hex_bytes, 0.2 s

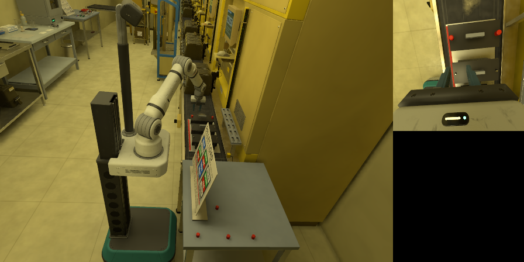R 93 873 1590, -1 98 22, 100 0 4, 37. Base. Camera 1048, 6 56 83, 99 -10 0

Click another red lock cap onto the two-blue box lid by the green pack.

63787D6987FB811803A8C800800800
